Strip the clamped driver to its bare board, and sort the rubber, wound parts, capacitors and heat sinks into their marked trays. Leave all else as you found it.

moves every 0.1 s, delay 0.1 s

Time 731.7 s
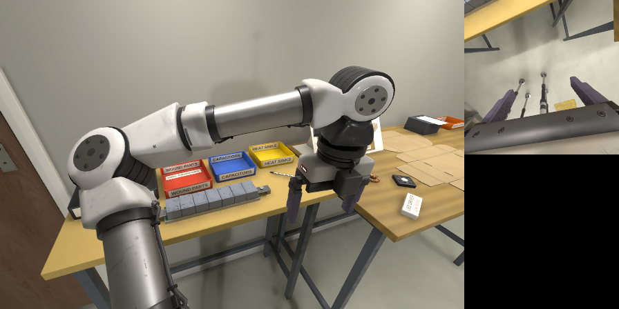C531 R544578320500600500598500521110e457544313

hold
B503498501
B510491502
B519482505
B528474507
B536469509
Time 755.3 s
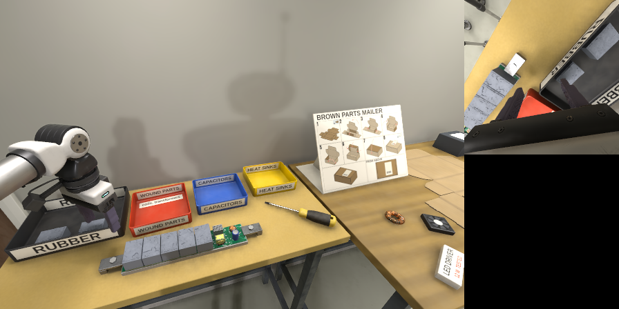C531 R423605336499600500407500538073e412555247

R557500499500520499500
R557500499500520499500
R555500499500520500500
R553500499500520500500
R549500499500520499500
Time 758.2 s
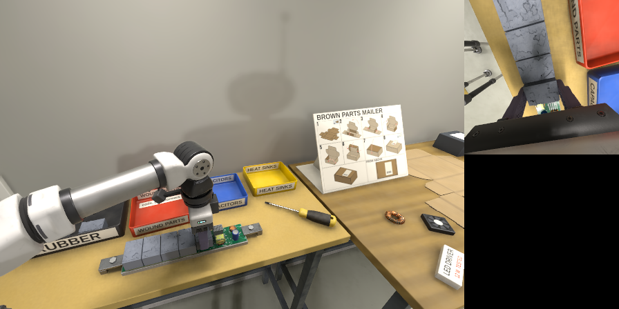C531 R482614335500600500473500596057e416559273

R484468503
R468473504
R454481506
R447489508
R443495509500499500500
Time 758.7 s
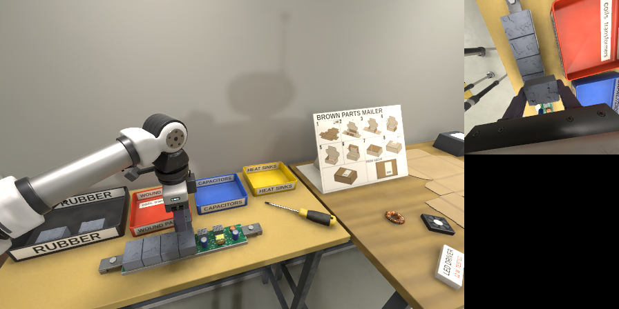C531 R467601338500600500473500596057e415556266

R442498509
R442499508500499501500
R442499508
R443499509
R443499509500499500500
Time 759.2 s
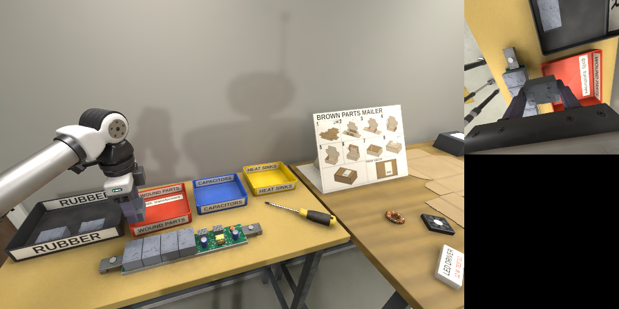C531 R436599342500600500472500596057e412561257

R443499509e500500499
R443499509500499501500e503490501
R442498509e504489505
R442498509e503497511
R442499509e503501516
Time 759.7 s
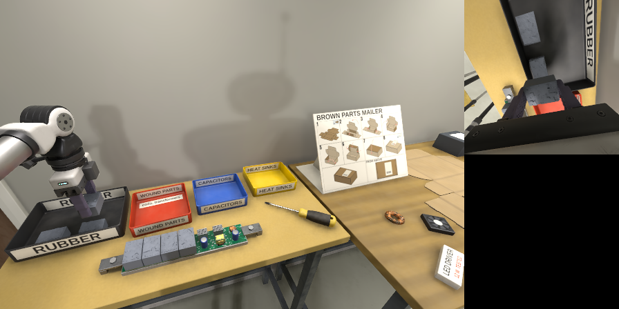C531 R405599346501600499470501596057e412559258

R443500510501499501500
R443502510
R445507510
R451518508
R461527507
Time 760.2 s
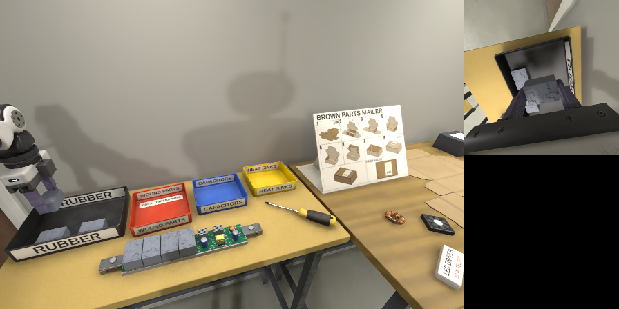C531 R376601351501600500470500595057e414562270

R476536504
R488539501
R495534500
R497524500500500500510
R499512500
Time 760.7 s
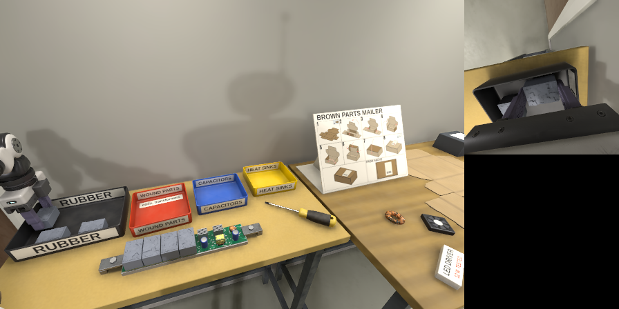C531 R366618351500600500470500595057e414571276

R500504500
hold
hold
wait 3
R500484500
R502470500500500500506
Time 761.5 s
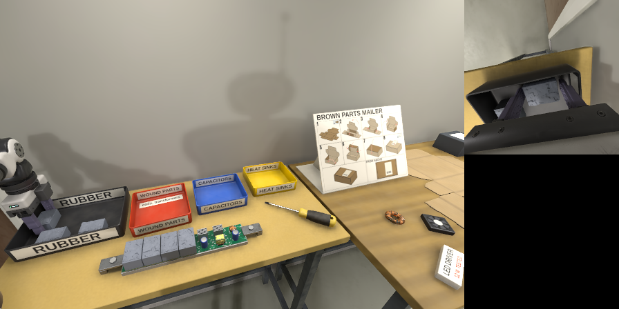C531 R366620351500600500470500595067e414572275

R512467498
R524475496
R536483493
R545488492
R551493491
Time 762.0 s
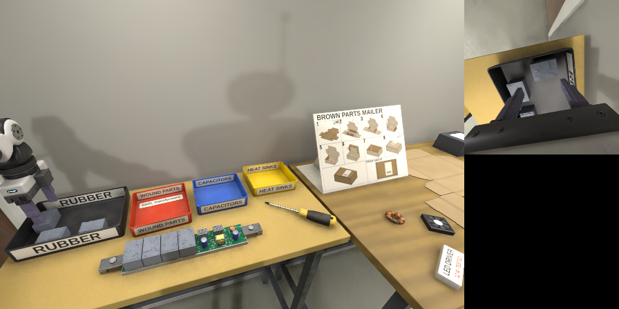C531 R375607350500600500470500595073e413565269

R556495490
R557498490500501499500
R558499490
R558501490
R558501490
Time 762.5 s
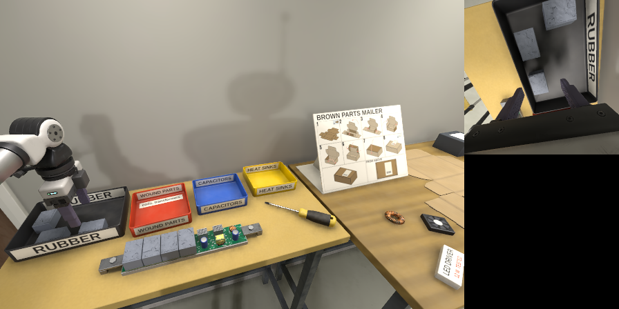C531 R404605345499600500471500596073e411562256

R558501490500501499500
R558501490
R558501490
R558501490499501499500
R558501490
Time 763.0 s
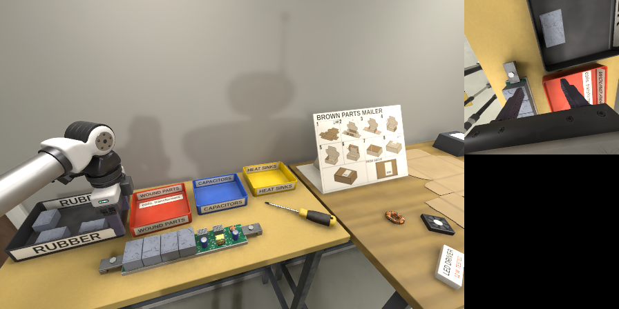C531 R434605339499600500471500596073e412559252

R557502490
R554504491
R550506492
R541509493
R531513495500501500500
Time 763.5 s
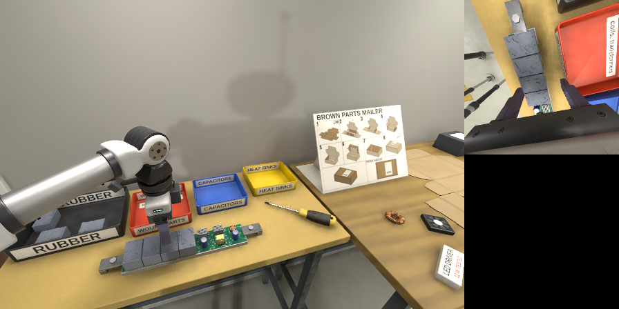C531 R463607334500600500472500596073e414555259

R518518497
R506521499
R500519500500500499500
R500515500
R500508500
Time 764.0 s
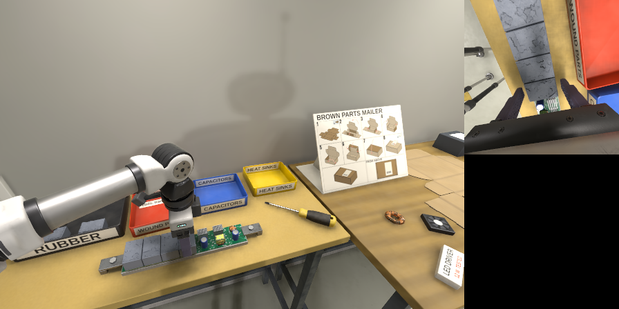C531 R472616333500600500473500596073e414557263

hold
hold
R500500500500500500474
hold
hold
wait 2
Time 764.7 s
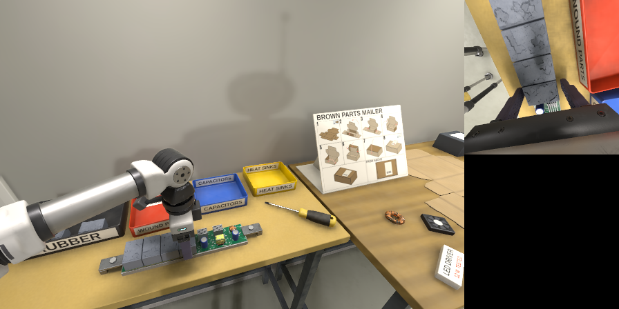C531 R472618333500600500473500596068e414558263

hold
hold
hold
R500494501
R500486501
R500476500
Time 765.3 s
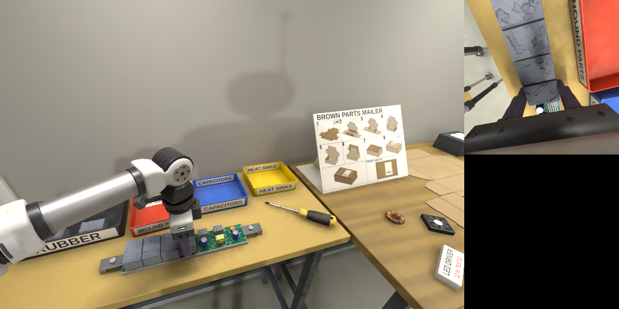C531 R472616333500600500473500596057e414558263

R498470500
R487471503
R475477506
R463483509
R454488511500499500500
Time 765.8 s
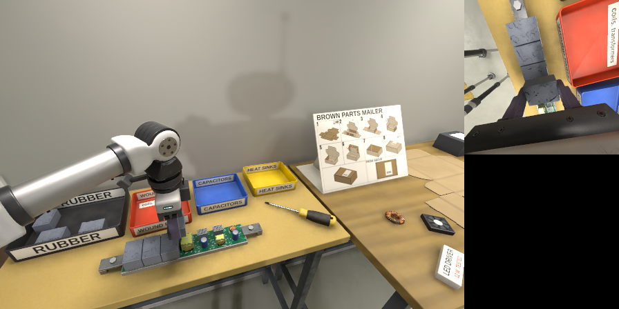C531 R465603334500600500473500596057e414554260

R448492513
R445495513
R444497514
R443497514501499501500
R443498514
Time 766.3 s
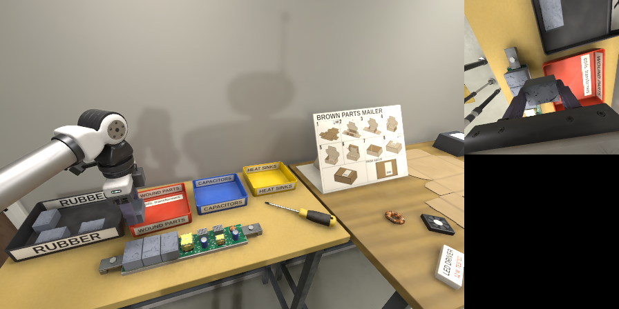C531 R436599341501600499472501596057e413557255

R443499514500499501500
R443500514
R443500514500499501500
R444501514
R445503515
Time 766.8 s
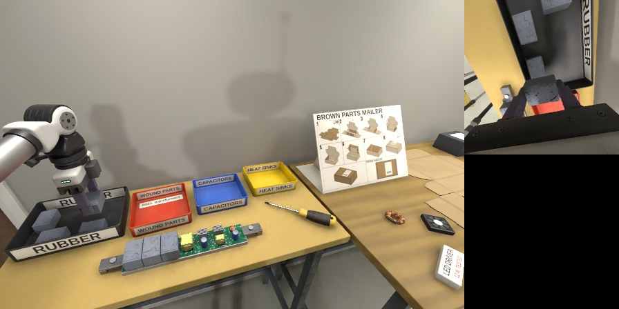C531 R406599348501600499470501595057e412560259

R447507514501499501500
R451510513
R458516511
R467523509
R480532505500500501500
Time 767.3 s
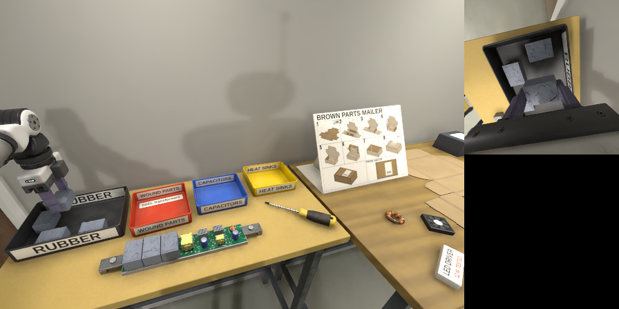C531 R381604354501600500469500595057e414564271

R491538501
R496533500
R498524500500500500510
R499512500
R500504500
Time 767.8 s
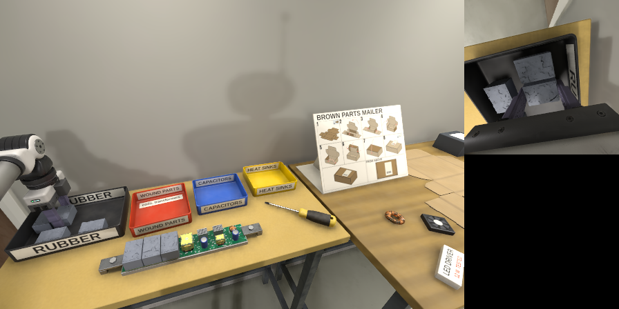C531 R376620355500600500469500595057e413572273

hold
hold
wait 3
R500484500
R503468499500500500506
R515465496
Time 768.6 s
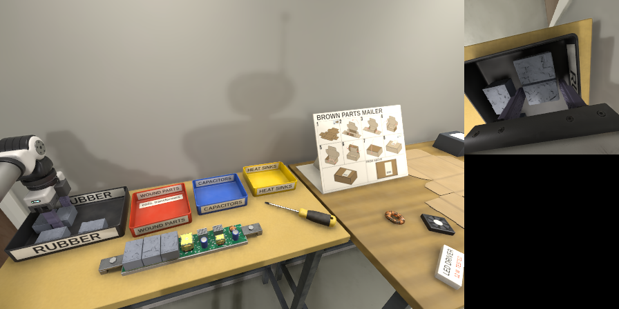C531 R376618355500600500469500595067e413571273

R529474492
R542482488
R550486485500501500500
R555491484
R556495483
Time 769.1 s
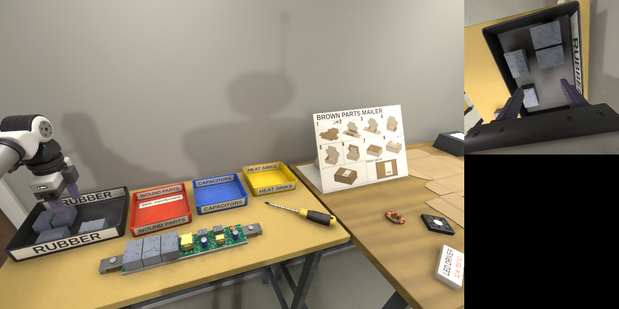C531 R393605350500600500470500595073e412564263

R556498483
R556500483500501499500
R557501484
R557502484499501499500
R557502484
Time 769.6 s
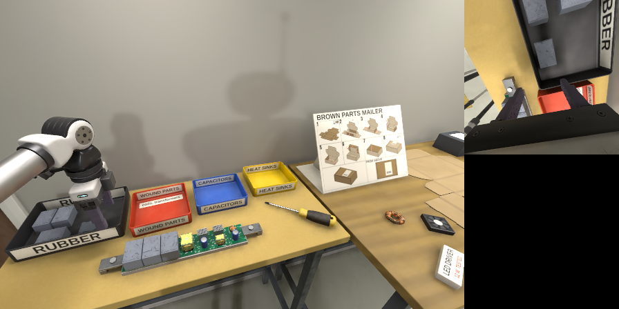C531 R422604341499600501471499596073e411561253

R557504484500501499500
R556506484
R555508484
R549511486
R539514489499501499500
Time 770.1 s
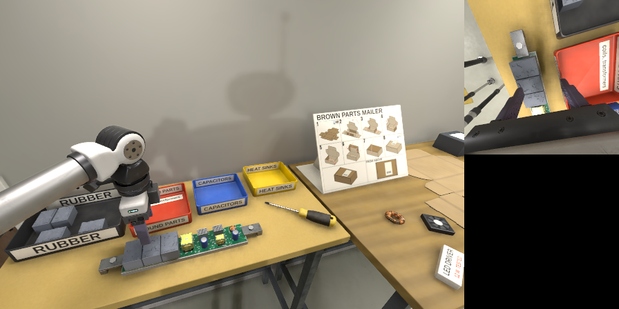C531 R452606333499600500472499596073e412558252

R522519494
R508522498
R501520500
R500515500
R500508500
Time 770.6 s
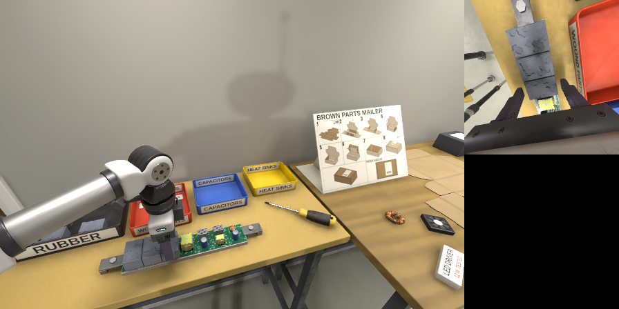C531 R462615330500600500473500596073e411561255

hold
hold
R500500500500500500474
hold
hold
hold
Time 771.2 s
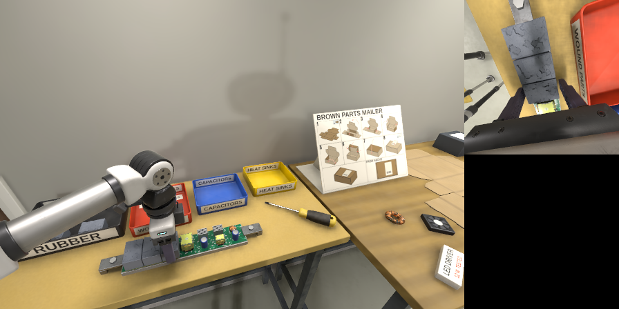C531 R462618330500600500473500596060e411562255

hold
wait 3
R500494500
R500486500
R500475500
R498470501
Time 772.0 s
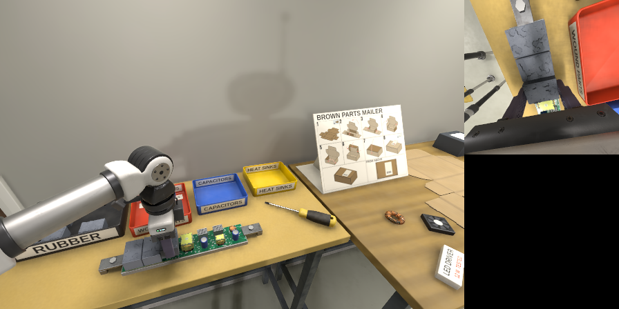C531 R462614330500600500473500596057e411560255

R489471504
R479476508
R468482512500499500500
R461486515
R454490518
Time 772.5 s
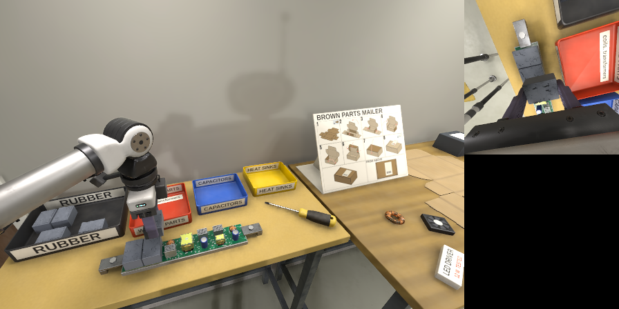C531 R452601334500600499472501596057e413556254

R450493520
R448496521501499501500
R446497522
R446499522500499501500
R446500521500499500500
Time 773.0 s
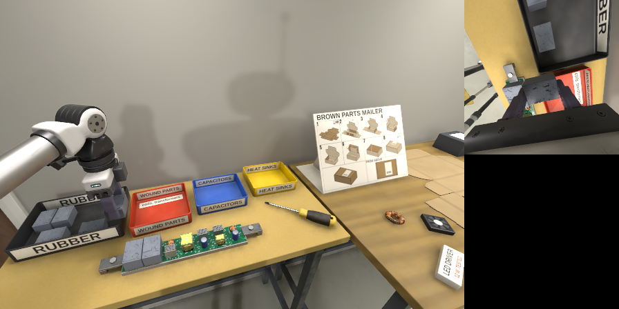C531 R425598345500600500471500596057e412558256

R447502521
R448504521501499501500
R452508520
R456511517
R464517514
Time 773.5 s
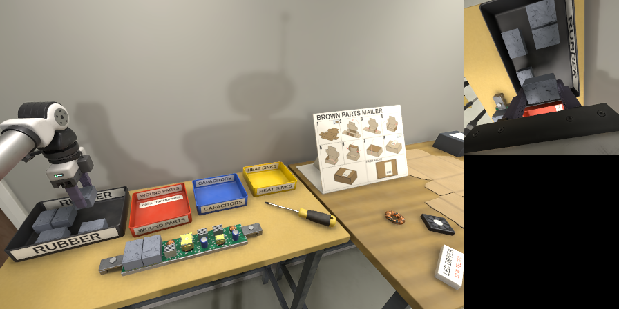C531 R398600355501600500470500595057e414561267

R473524511500499501500
R484533507
R492538502
R496534499
R498524499500500500510
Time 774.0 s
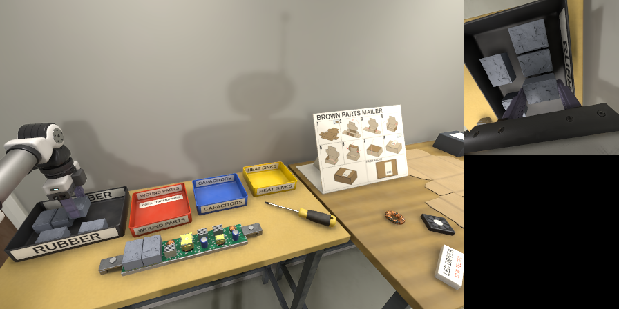C531 R388615358500600500469500595057e414569273

R499512500
R500504500
hold
hold
hold
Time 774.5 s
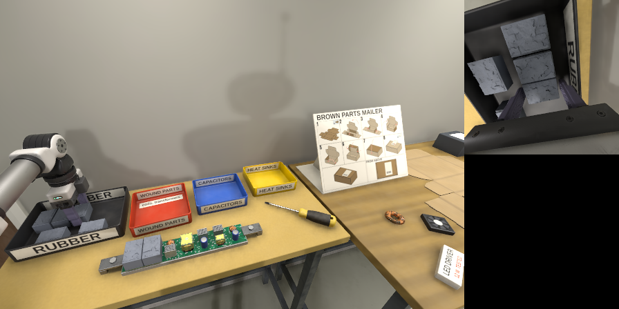C531 R387620358500600500469500595067e413572272

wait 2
R500484500
R502470499500500500506
R512467494
R523475489500501500500
R534482483
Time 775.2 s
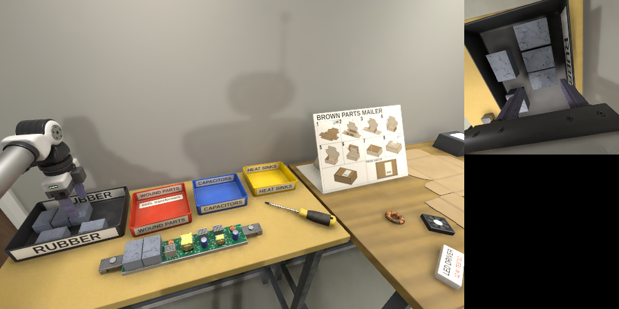C531 R390609357500600500469500595073e413567271

R543486479
R549491477500501499500
R551494476
R552497475
R553499474500501500500
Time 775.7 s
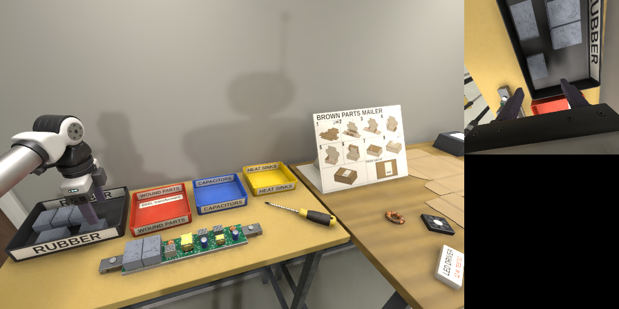C531 R414604345500600500470500596073e411562257

R553502474
R553504475499501499500
R551506476
R547509478500501499500e501496491
R540512481500501499500
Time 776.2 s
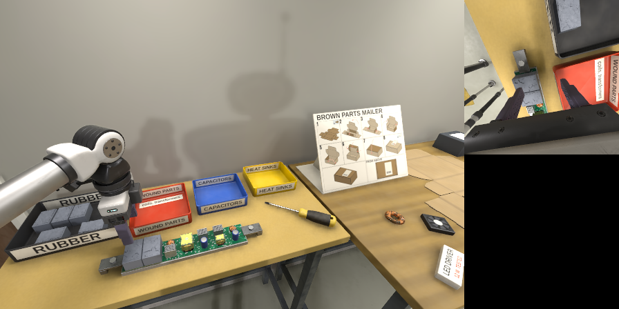C531 R441605332499600500472500596073e411560248

R531515486
R518519492
R506522498
R500519500
R500515500
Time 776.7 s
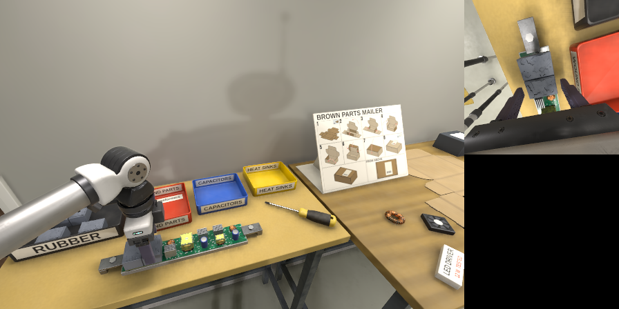C531 R452614327500600500473500596073e410561247

R500508500
hold
hold
R500500500500500500474
hold
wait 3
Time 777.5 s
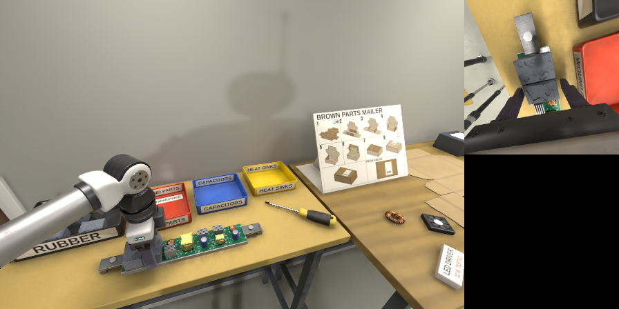C531 R452617327500600500473500596066e410563247

hold
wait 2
R500494500
R500486500
R500475500
R498470501
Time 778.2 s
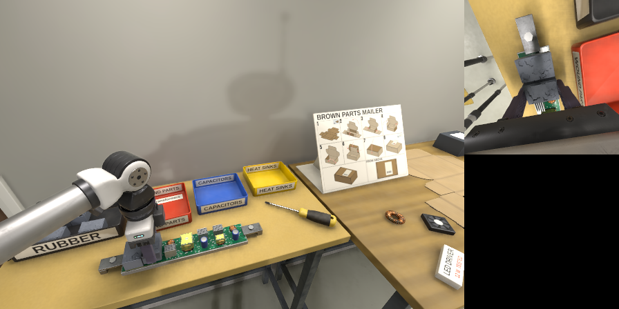C531 R452615327500600500473500596057e410562246

R488470508
R475475517
R464481525
R457485529500499500500
R453490531
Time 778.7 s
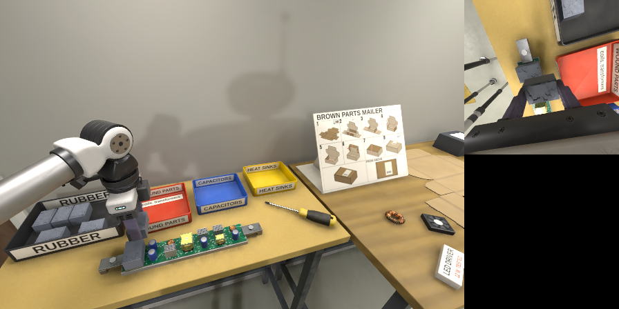C531 R443601333500600500473500596057e412558249

R451494532500499501500
R451498533501498501500
R452502532
R452507531
R454512531500499501500
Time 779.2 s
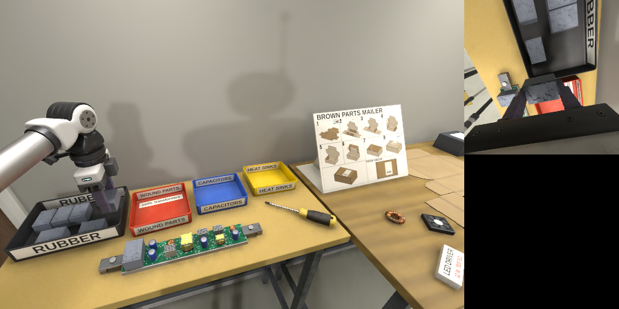C531 R418598350501600500470500595057e413559261

R460518527
R468524521
R480533512
R490539504
R496535499
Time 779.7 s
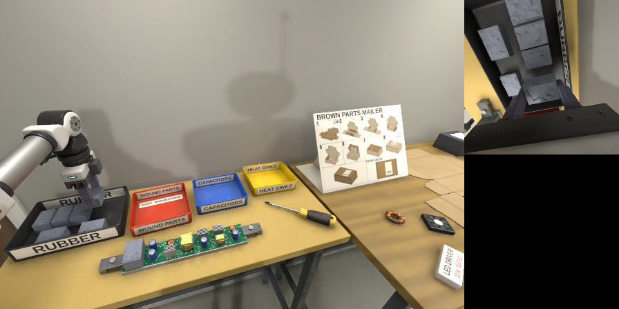C531 R399609362500600500469501595057e415565274

R497525499500500500510
R499513499500500500500
R500504500
hold
hold
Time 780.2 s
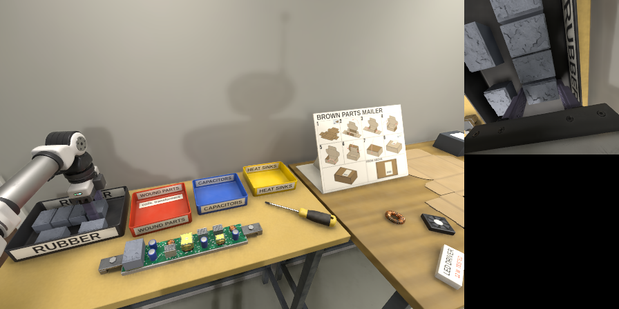C531 R398620362500600500469500595057e413571273

hold
hold
hold
R500484500
R502469499500500500506
R510466492
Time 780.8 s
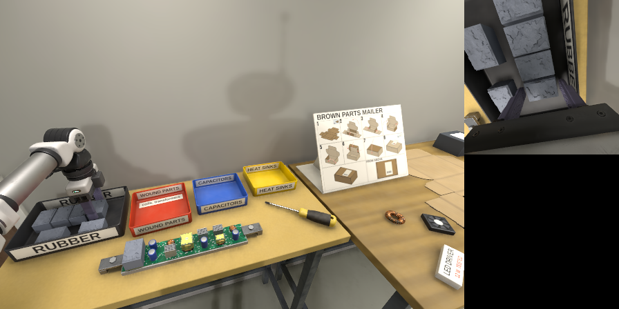C531 R398616362500600500469500595067e414570273

R519474484
R528481476
R535486470500501500500
R540492466
R542496464500501499500
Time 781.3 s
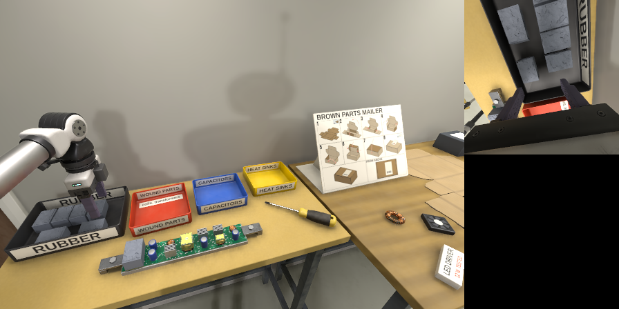C531 R411604350499600500470499595073e412562263

R544499462499501499500
R544502462499501499500
R542505464
R539509468500501499500
R532512473
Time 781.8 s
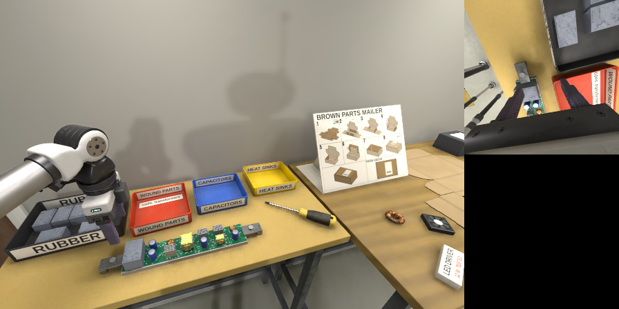C531 R433605331499600500472500596073e411560246

R525515479
R514520488
R505523496
R501520500
R500514500
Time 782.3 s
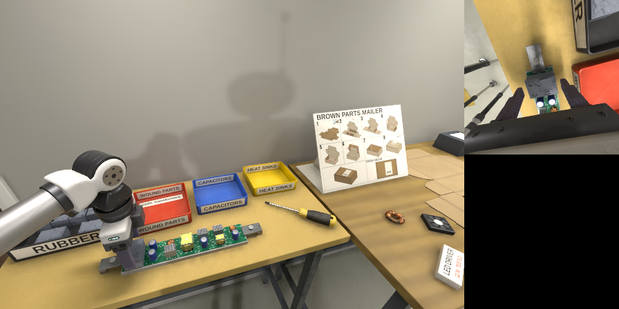C531 R442614324500600500472500596073e410564239

R500507500500501500500
hold
hold
R500500500500500500474
hold
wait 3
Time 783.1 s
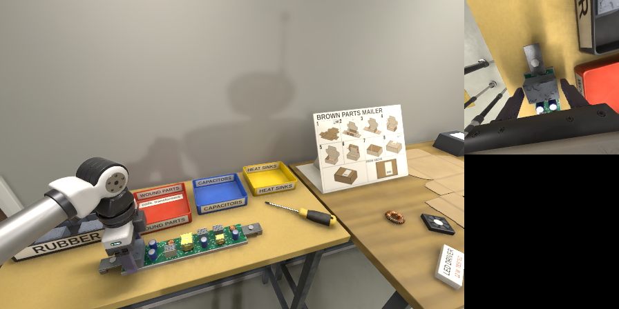C531 R442617324500600500473500596072e409566239

hold
hold
hold
R500494500
R500487500
R500476500
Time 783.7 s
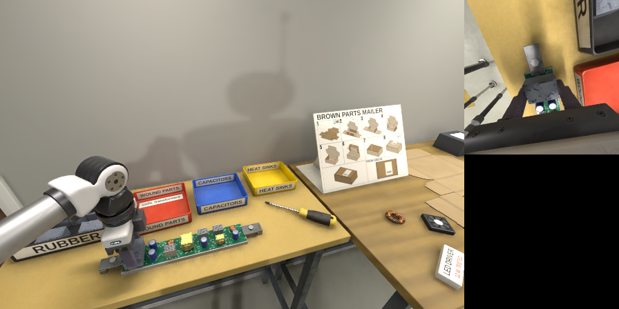C531 R442616324500600500473500596057e410565239

R499469502
R490468513
R480471525500499500500
R471479536
R466486542500499500500
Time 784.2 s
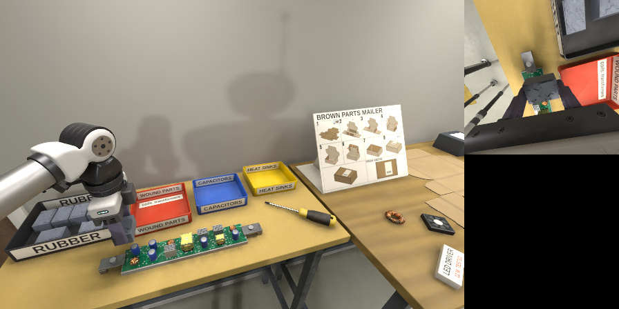C531 R436601331500600500472500596057e411559244

R464493544
R463497545500498501500
R463502545
R464508544501499501500
R469519539501499501500
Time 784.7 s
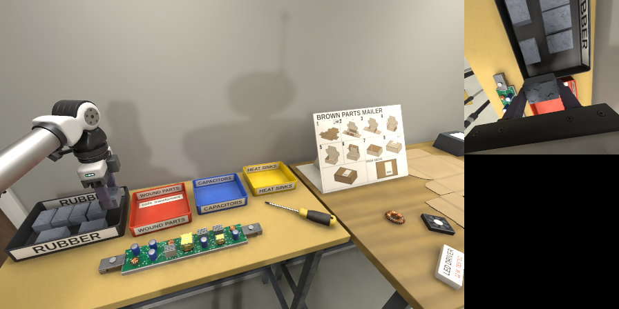C531 R417598355501600499470501595057e414558264

R475528531
R485536518
R494540506
R499535500
R500525500500500500510
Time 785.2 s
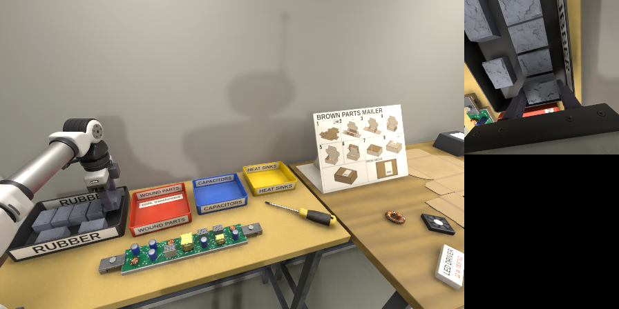C531 R409615365500600500469500595057e415567276

R500513500
hold
hold
hold
hold
